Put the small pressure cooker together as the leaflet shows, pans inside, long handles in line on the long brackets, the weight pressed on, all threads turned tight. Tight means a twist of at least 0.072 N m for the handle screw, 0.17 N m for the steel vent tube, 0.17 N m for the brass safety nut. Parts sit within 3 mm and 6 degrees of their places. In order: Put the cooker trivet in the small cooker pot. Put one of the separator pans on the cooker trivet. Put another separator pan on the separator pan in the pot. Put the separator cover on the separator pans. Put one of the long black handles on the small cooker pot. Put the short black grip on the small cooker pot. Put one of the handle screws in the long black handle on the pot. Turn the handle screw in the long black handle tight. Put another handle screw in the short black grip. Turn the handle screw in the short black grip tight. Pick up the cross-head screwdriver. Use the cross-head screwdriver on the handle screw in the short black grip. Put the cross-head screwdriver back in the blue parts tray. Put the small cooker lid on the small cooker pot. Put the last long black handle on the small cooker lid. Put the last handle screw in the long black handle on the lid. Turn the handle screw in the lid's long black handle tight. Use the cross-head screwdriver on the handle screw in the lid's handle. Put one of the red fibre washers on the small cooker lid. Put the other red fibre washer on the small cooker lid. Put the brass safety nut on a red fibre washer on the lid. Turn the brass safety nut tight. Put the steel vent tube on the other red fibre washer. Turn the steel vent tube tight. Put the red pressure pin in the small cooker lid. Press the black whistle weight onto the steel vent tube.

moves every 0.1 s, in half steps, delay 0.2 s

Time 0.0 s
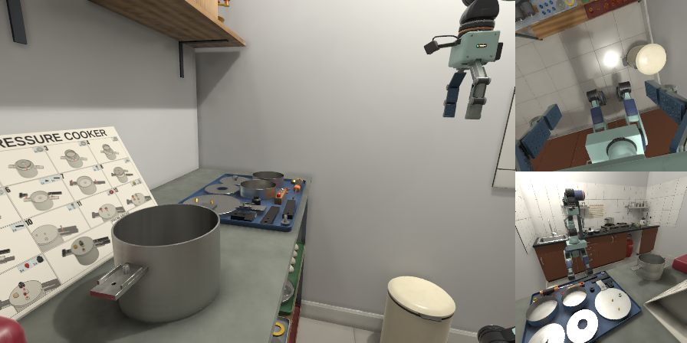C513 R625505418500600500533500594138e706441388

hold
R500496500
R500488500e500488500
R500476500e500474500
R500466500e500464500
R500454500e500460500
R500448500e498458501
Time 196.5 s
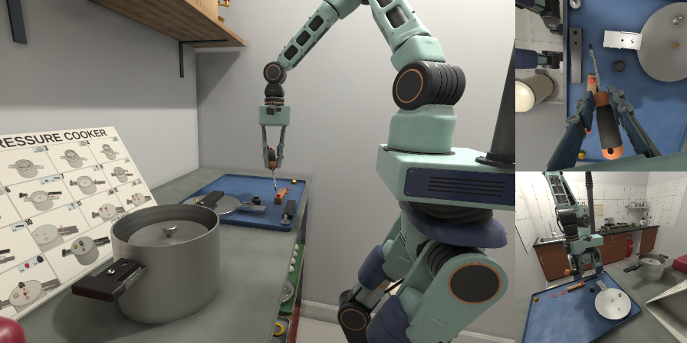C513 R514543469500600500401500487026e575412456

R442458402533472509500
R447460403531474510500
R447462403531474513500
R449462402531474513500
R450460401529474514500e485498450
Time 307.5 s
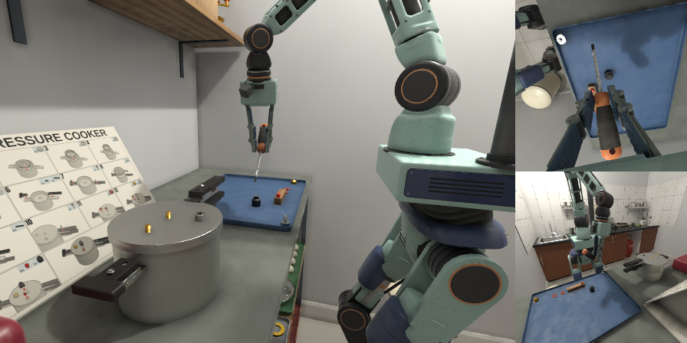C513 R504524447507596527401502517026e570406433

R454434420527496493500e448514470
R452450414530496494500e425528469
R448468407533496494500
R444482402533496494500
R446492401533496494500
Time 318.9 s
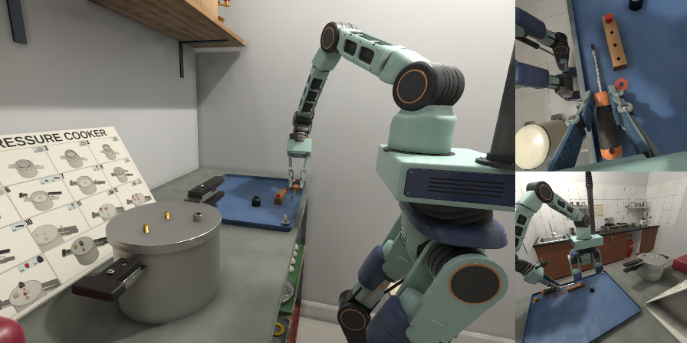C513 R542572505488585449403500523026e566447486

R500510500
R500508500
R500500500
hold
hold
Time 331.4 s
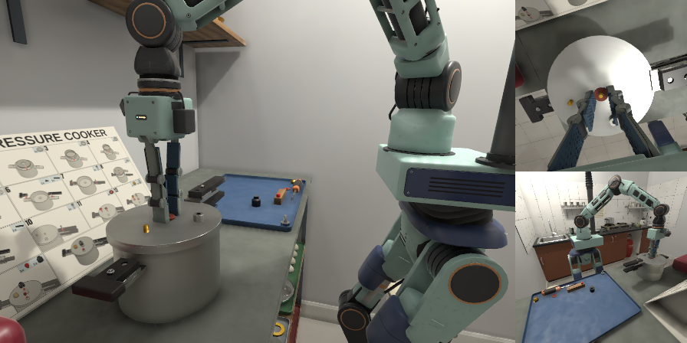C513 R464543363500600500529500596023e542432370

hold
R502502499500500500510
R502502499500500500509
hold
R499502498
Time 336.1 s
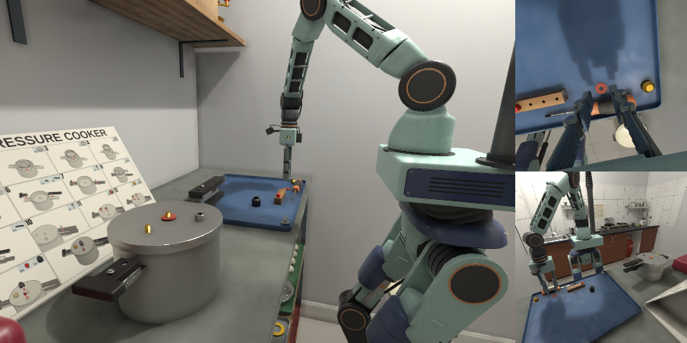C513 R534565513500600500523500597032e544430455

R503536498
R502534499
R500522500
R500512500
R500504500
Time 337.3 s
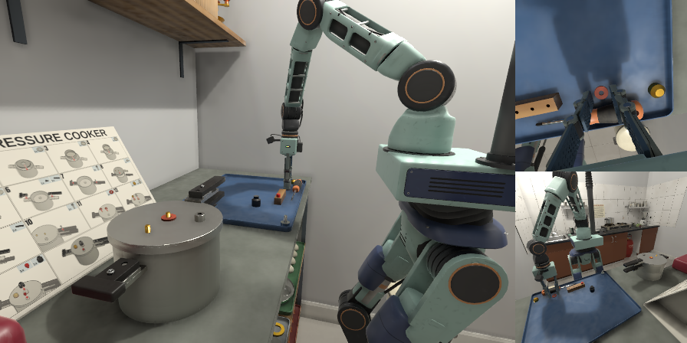C513 R535574513500600500523500597032e543435459

R499508503
R498508501
R499508498
R500506500
R500500500
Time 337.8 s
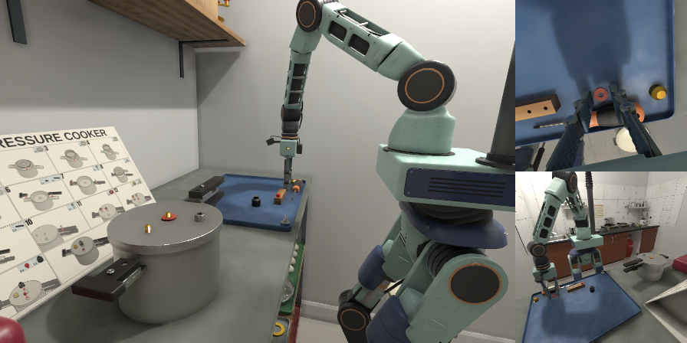C513 R535576513500600500523500597032e543436460

hold
hold
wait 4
R500502500500500500468
hold
hold
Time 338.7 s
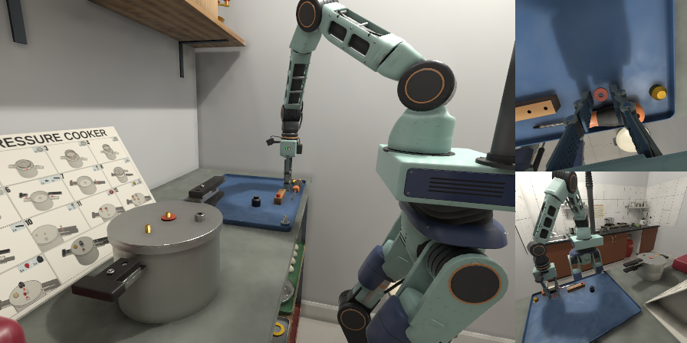C513 R535576513500600500523500597031e543436460

R500500500
hold
hold
R500490500
R500476500
R499456498
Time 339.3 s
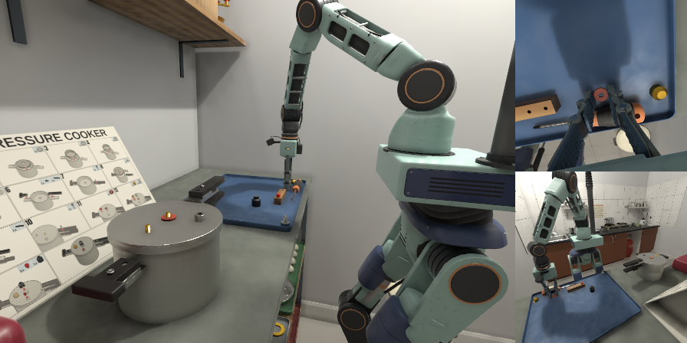C513 R535575513500600500523500597023e543436460

R497442492
R483442461
R464450427
R454458405
R449464399
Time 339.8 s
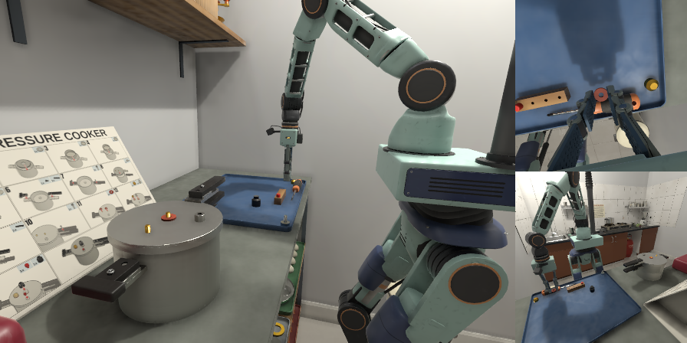C513 R532563507499600500523500597023e545425449

R450466396e498468416
R451466398
R449464394
R449464394
R450466396
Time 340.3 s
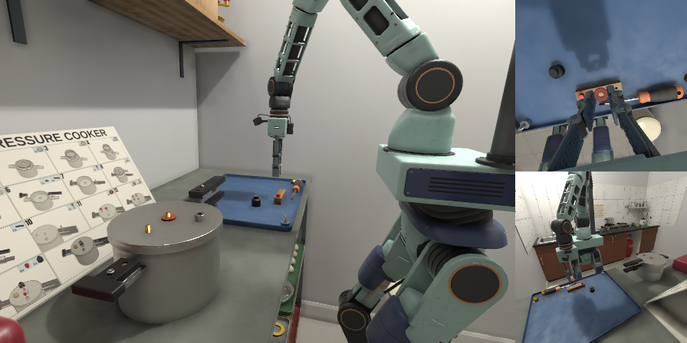C513 R519552479500600500523500597023e547416426

R448466397
R451466398
R450466396
R450466396e518492446
R449466394e514496446
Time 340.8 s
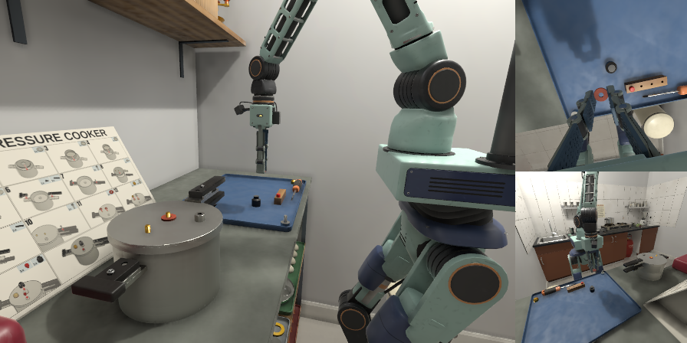C513 R505543451500600500523500597023e552410409

R449468394
R449472394
R449482394
R448490393
R448498390
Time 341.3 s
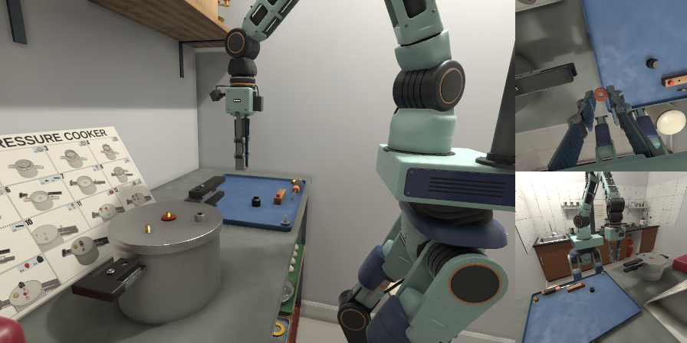C513 R491534422500600500523500597023e555411396

R448500390
R449500392e480530450
R449500392e479534449
R448502390e476536451
R448504390e474540455
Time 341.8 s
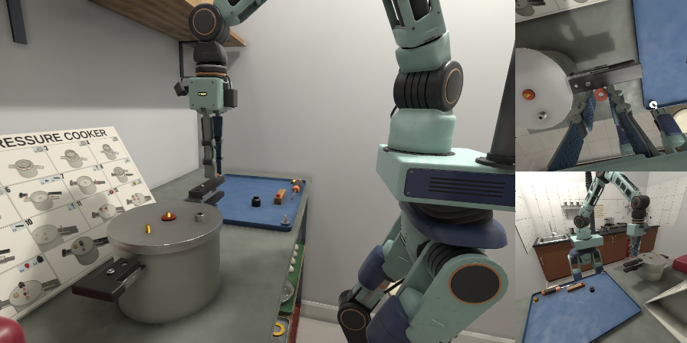C513 R476533393501600500523499597023e549418383

R449504394e473546458
R449504392e470552457
R451506395e470554460
R455508407e472554466
R468512437
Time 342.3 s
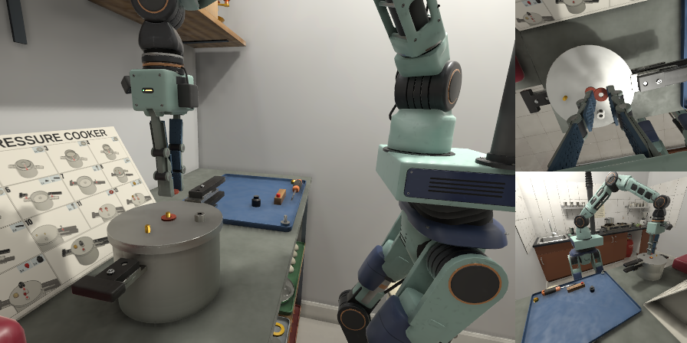C513 R460534360501600501523499597023e541433370

R483516465
R495514489
hold
hold
hold
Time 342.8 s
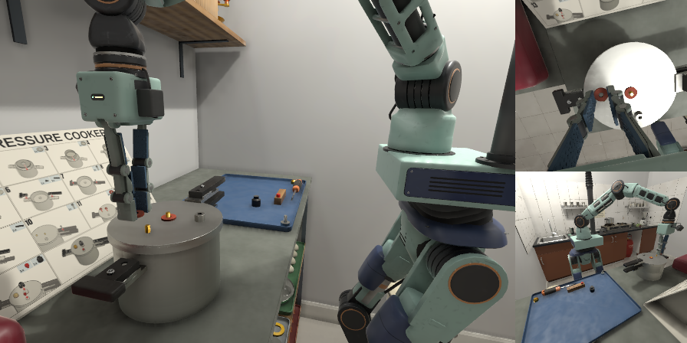C513 R456537351500600500523500597023e537439367

R506504498
R515508497
R519510496
R519510496
R513508498
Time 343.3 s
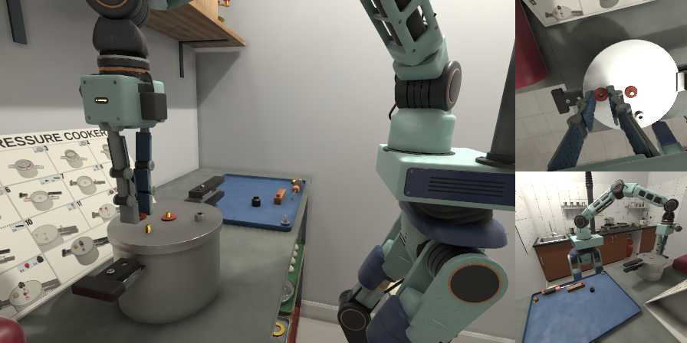C513 R458538350500600500523500597023e539438366

R506504498
hold
hold
hold
R500502500
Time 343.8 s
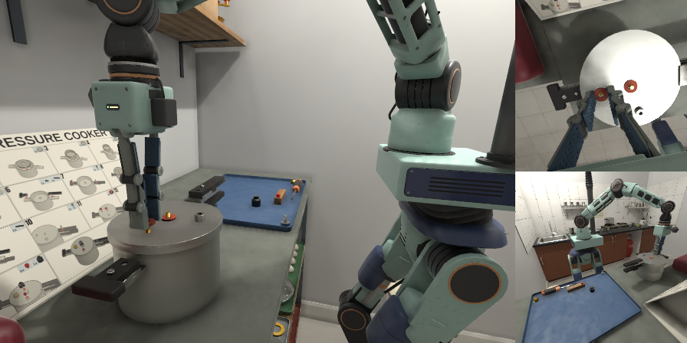C513 R460540350500600500523500597023e540437366

R500506500500498500500
R500508500
R501508502
R501510502
R500510500
R499510498
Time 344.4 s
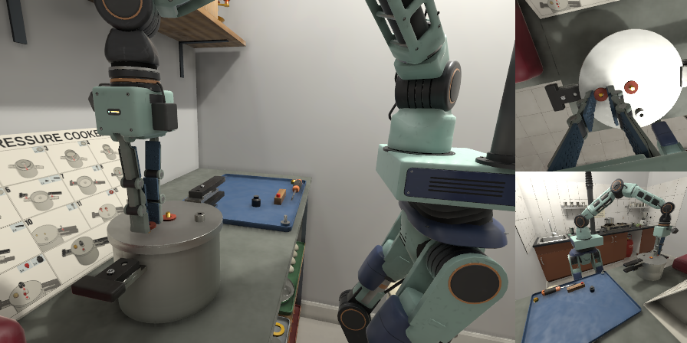C513 R460542350500600500522500598023e539438366

R500508500
R500506500
hold
hold
R500502500500500500510
R500502500500500500509
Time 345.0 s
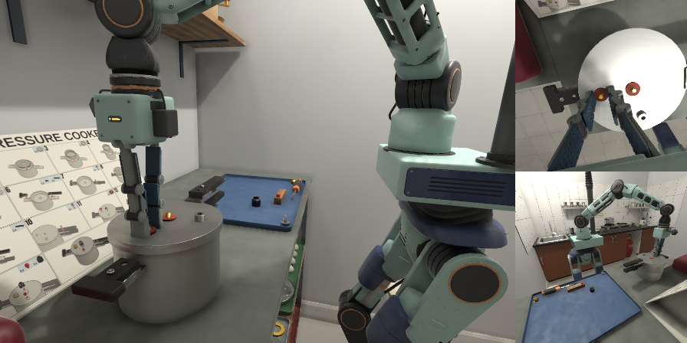C513 R460543350500600500522500598023e539438365

hold
hold
hold
hold
R500492500
R503478505
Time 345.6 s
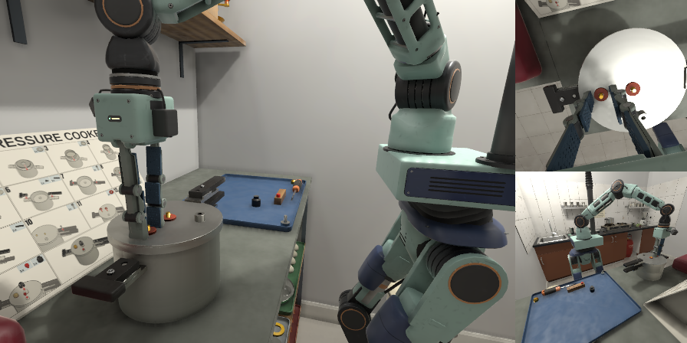C513 R460543350500600500522500598032e539438365

R512462528500494500500
R524458556500488500500
R537468589500482500500
R548482608500476500500
R551490616500474500500e534444552
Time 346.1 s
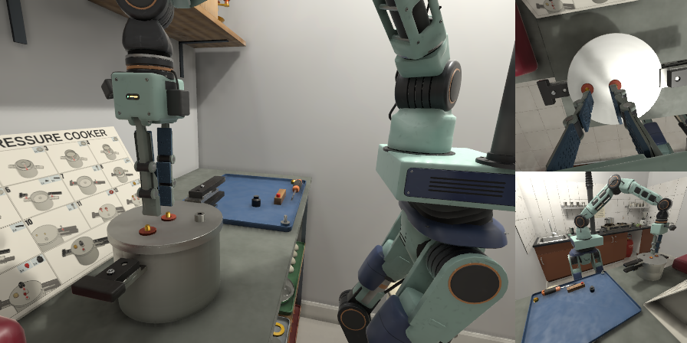C513 R466535361500600500514500599032e544428372

R551494616502474499500
R552496617502474499500
R550498618502476499500
R552500620502476499500
R551500616502474499500
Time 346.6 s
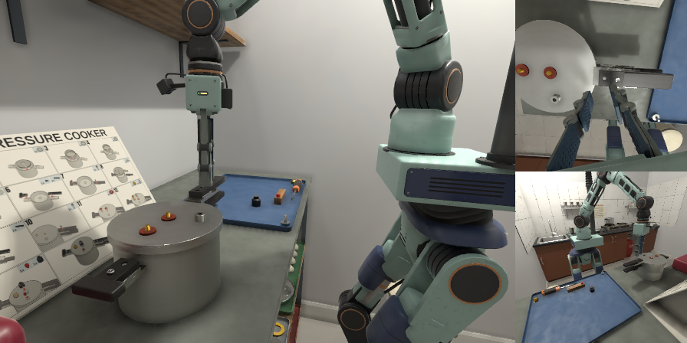C513 R480534393499600499489501599032e553414388

R551504616502474499500
R553510619503474498500e512486545
R550518614502476499500e505494538
R549524612502476499500e498496543
R551526616502476499500
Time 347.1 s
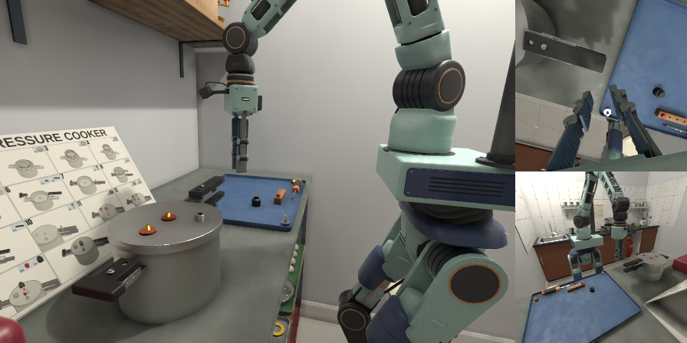C513 R496537428499600499463500593032e557408403

R550526614502476499500
R550528614502474499500
R551528616502474499500
R551526613502474499500
R550526611502476499500
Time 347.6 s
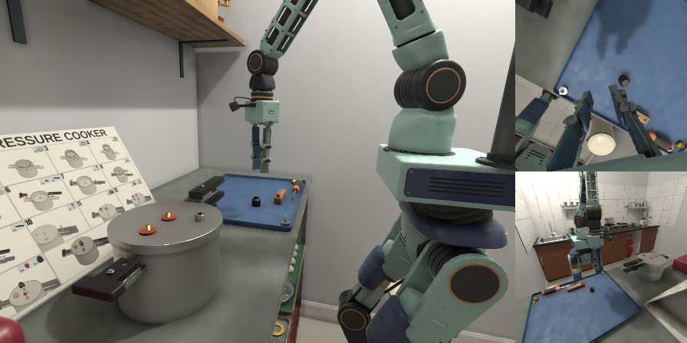C513 R509544456500600499444501583032e555409419

R551528616503476501500e488520564
R551528613503474501500e490522566
R551526613502474499500e495526574
R553528614500476500500e501528579
R550528611501476502500e506532579
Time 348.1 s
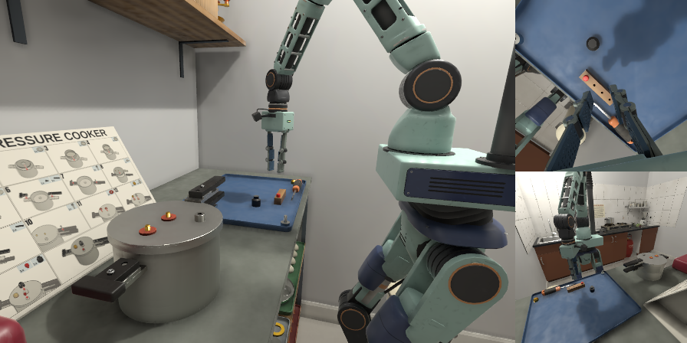C513 R525552490500600499424501565032e552415438

R553528614503474501500
R550526611503474501500
R550526611501476502500
R548526608501476502500
R544526598503478501500
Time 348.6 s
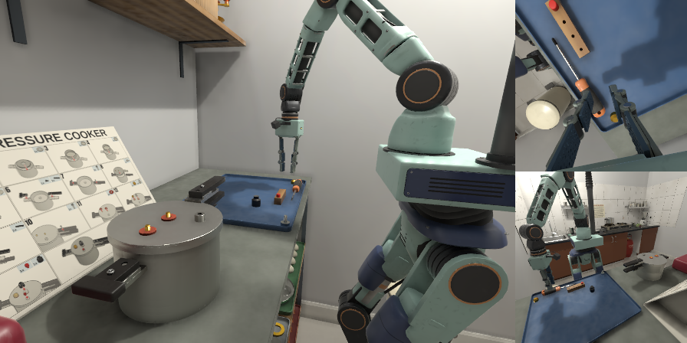C513 R537558518500600499412500548032e556425461

R530524567503486501500e508536543
R515522536502492499500e500526524
R504514512e500512510
R501506502e498502501
Re499498498
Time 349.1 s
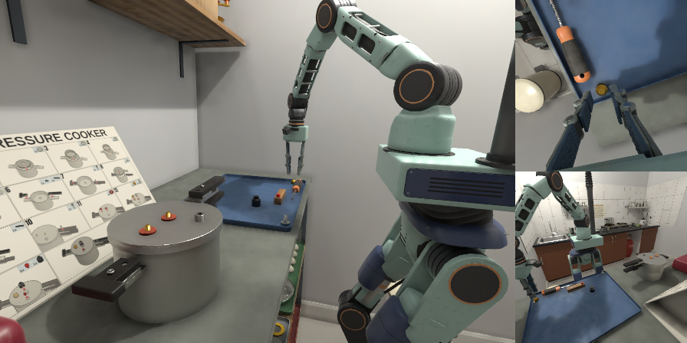C513 R545565534500600499407501536032e559434473

hold
hold
R501508502
R502518506
R502534506
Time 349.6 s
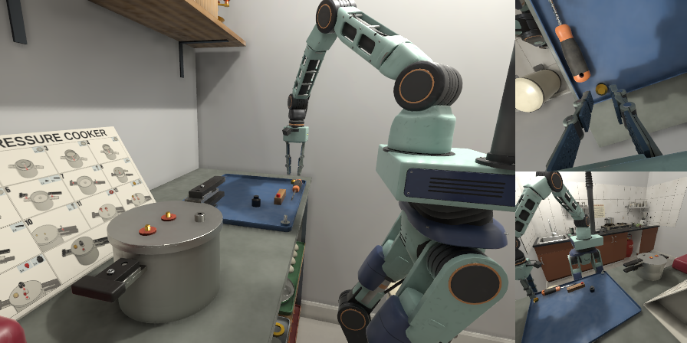C513 R545566534500600500407500536032e559435473

R499542503501500502500
R500538500
R503524501
R502514499
R500506500
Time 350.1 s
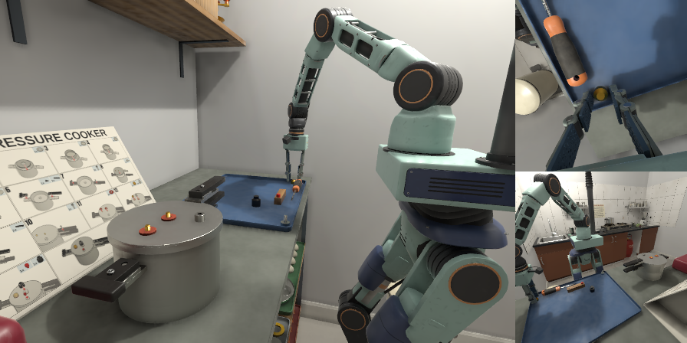C513 R545574535500600500407500536032e558440477

hold
hold
R500500500500500500468
hold
hold
hold
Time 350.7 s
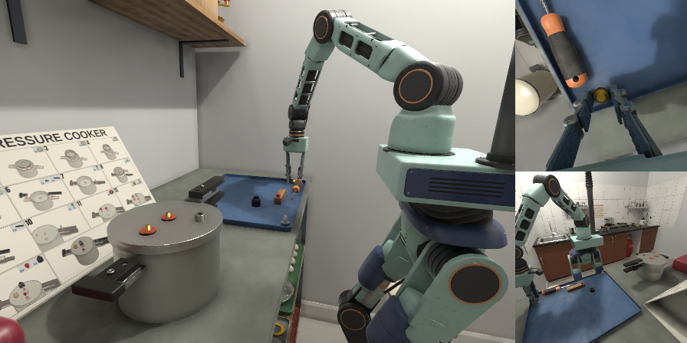C513 R545575535500600500407500536024e558440477

hold
hold
R500488500
R498474497
R493450486500496500500
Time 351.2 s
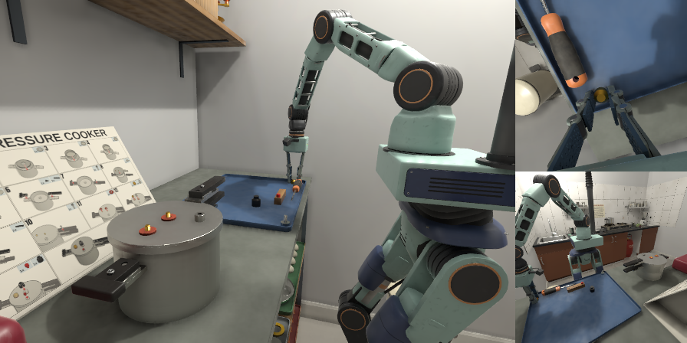C513 R545574535500600500407500536024e558440477

R486436469500490500500e499450457
R472444435499480498500e493446444
R460464404499472498500e491448438
R454476391499466498500e490452436
R454478391497466499500e494456439
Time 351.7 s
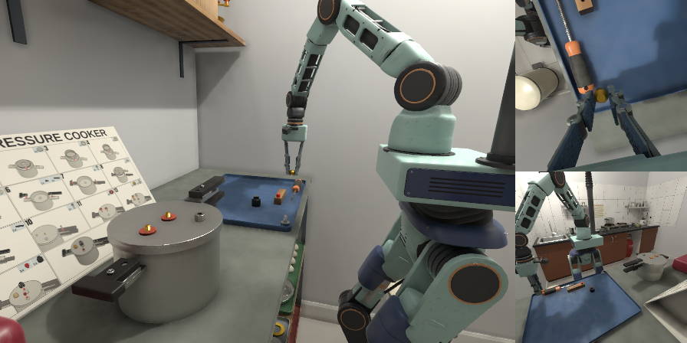C513 R539561521500600501403500523024e558427465

R454476391497466499500e497460439
R455476393497466499500e499464440
R452476389500466500500
R452478392500468500500
R454478391497468499500
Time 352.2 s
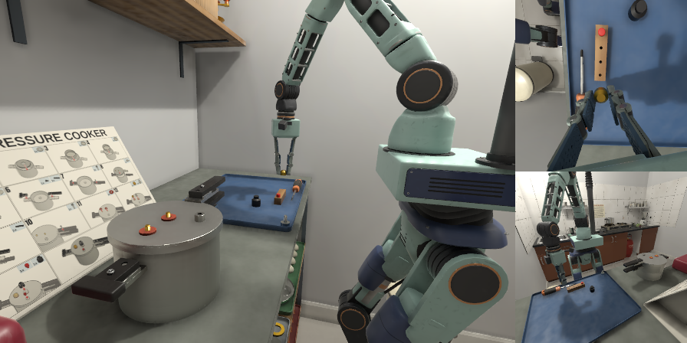C513 R525554488500600501401500487024e557416447

R454476391497466499500
R454476391498466501500
R452476389498466501500
R452478389499466498500
R454478391499468498500e497490451
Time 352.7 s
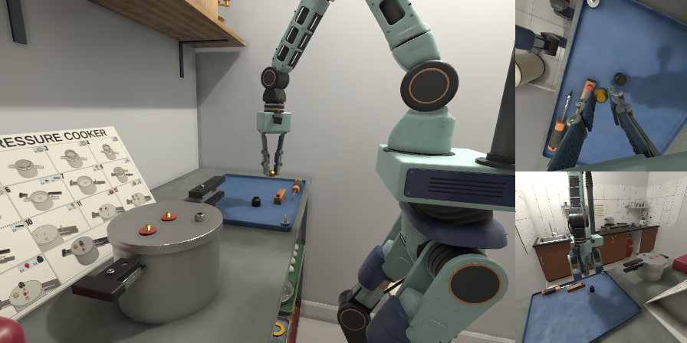C513 R512548458500600501410500456024e559410432

R454476391498468501500e500492454
R455476393498468501500
R455476393498466501500
R455478393497466499500
R454478391497468499500
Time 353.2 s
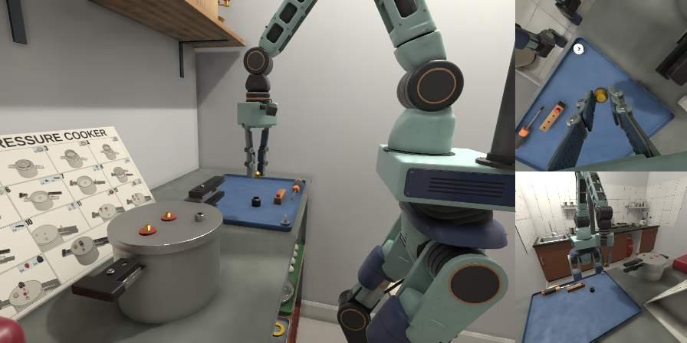C513 R501542432500600501426500433024e559408420

R455478393500468500500
R455478390500466500500
R456478392498468501500
R454480391498468501500e473514465
R455484393498466501500e468520464
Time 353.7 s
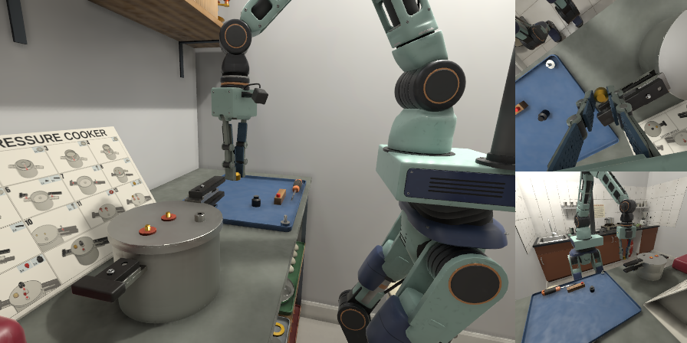C513 R488536402500600501451501413024e554410412

R455492390498466501500e462526466
R454498388498466501500e458534464
R452502389498466501500e454540459
R452502389498466501500
R456502394498468501500
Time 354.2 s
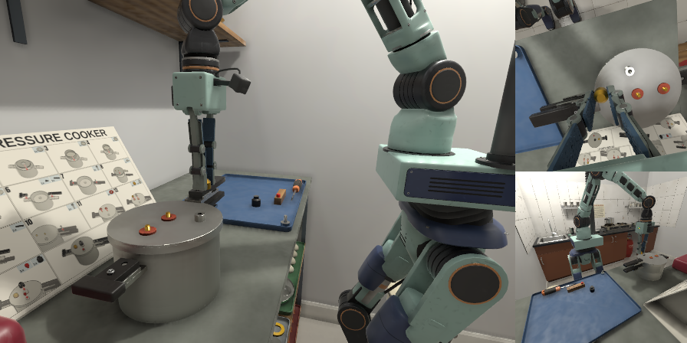C513 R475533371500600500481500402024e543418401

R460504404498470501500
R473512433498480501500
R485516464498490501500
R494512487
R499506498
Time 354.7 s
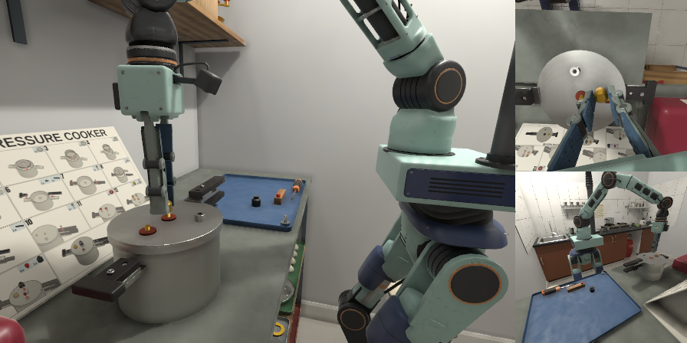C513 R466536350501600500504500400024e533430392

hold
hold
hold
R492504498
R482508498
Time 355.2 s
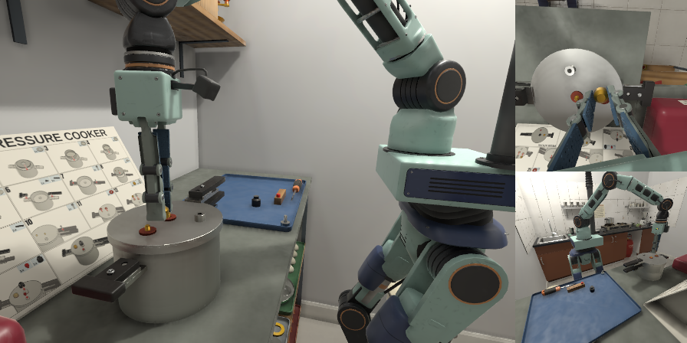C513 R465536350500600500504500400024e533430392

R477510499501498502500
R479508498
R486506497
R493502500
hold
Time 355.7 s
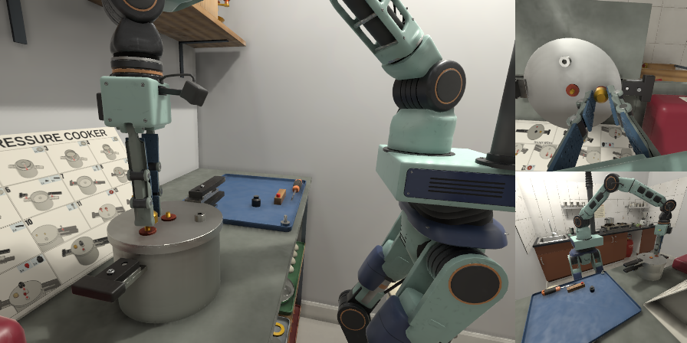C513 R461539349500600500505500400024e529434390

R498500501
hold
hold
hold
R502504499
R502508499499502498500
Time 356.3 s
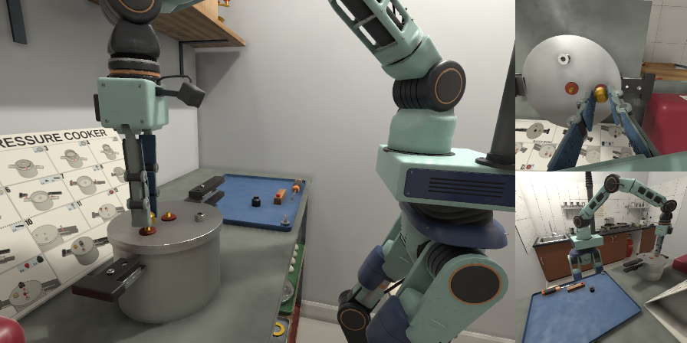C513 R460539350499600500504500400024e529434391

R500510500
R498510501
R500506500
hold
R500500500
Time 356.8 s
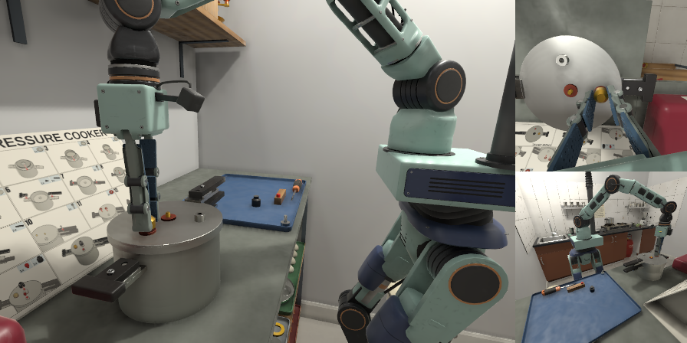C513 R460540349500600500504500400024e529435390

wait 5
R500500500500548500500
R500502500500598500500
R500502500502616499500
R500502500502620499500
R500502500500616500500
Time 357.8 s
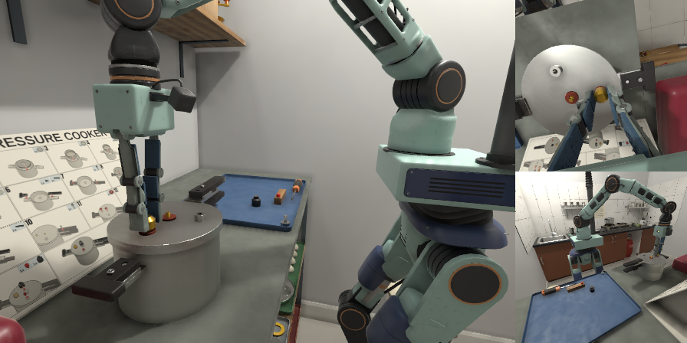C513 R460540350500600499457499410024e530434387

R500502500500616500500
R500502500502616499500e515502465
R500504500500618500500
R500504500500618500500
R500504500502616499500
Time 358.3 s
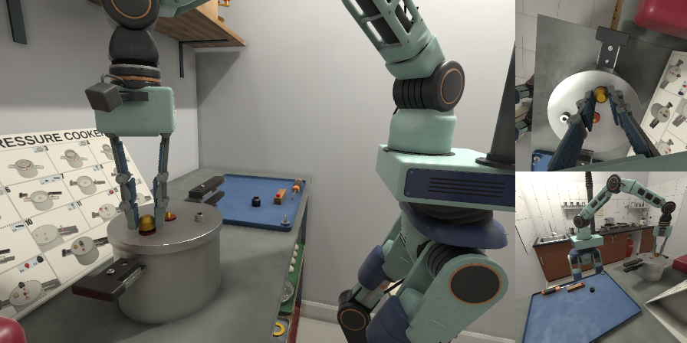C513 R460541350500600499400500500024e534434379

R500504500502618499500
R501504502500620500500e513508466
R501504502500618500500
R501504502500618500500
R501504502500618500500
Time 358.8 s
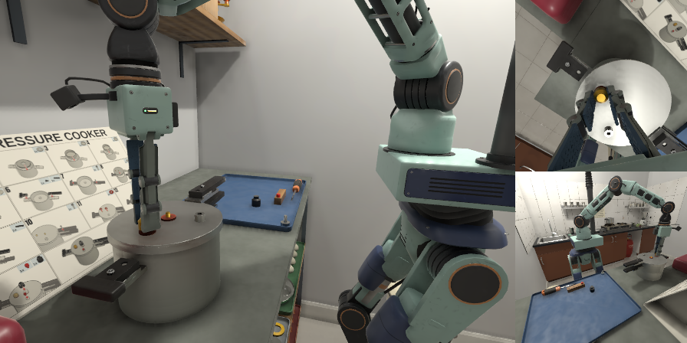C513 R460541350499600500457500590024e538435371

R501504502500620500500
R501504502500618500500e509516467
R501504502500616500500
R501504502500616500500
R501504502500618500500
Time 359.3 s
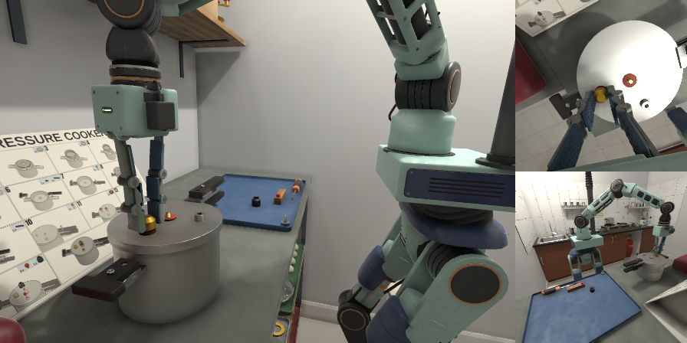C513 R460541350500600500571500570024e541439363

R501504502500620500500
R501504502500618500500e511522470
R501504502500616500500
R501504502500612500500
R501504502500570500500
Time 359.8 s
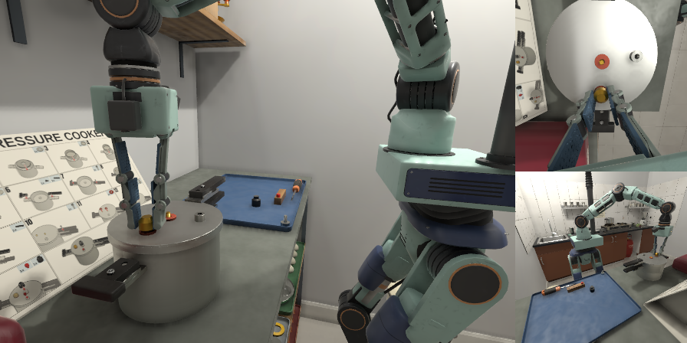C513 R460541350500600500597500478024e543443356

hold
hold
R501504502502500499500
hold
hold
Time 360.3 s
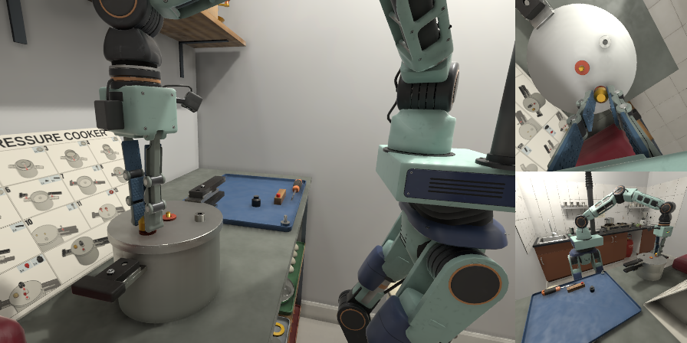C513 R460541350500600500580500439024e544445355

R501504502500498500510
R501504502500498500509
hold
hold
R500500500500492500500
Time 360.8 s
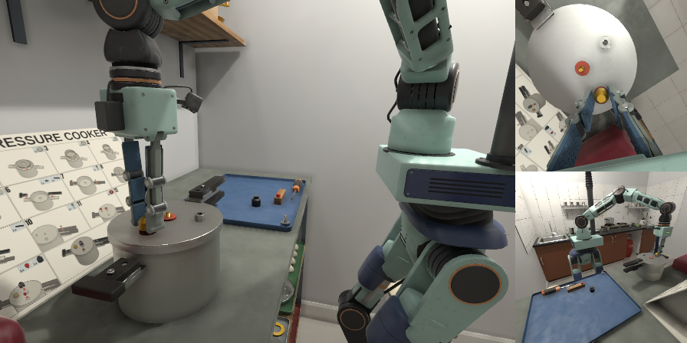C513 R460541350500600500580500439033e544445355

R500500500500450500500
R500500500502406499500
R500498500500386500500e494484519
R499498498500382500500
R500500500500380500500
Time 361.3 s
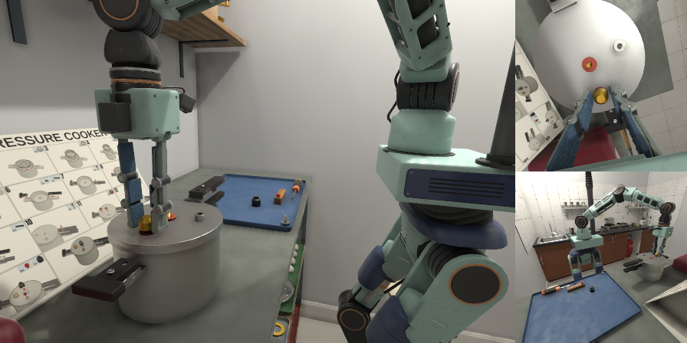C513 R460541350500600500600500494033e543442358

R498500501500382500500
R500498500500382500500
R502498499500380500500
R500498500500384500500
R498500501500384500500e489492522
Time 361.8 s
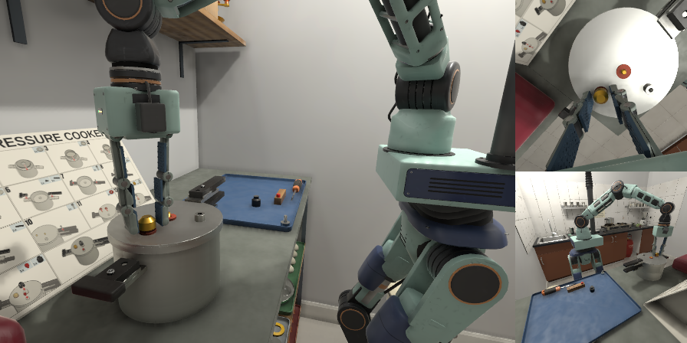C513 R460541350499600500557500582033e540437366

R500500500502382499500
R502500499502382499500
R500498500499382498500
R498498501499382498500
R498500501500382500500
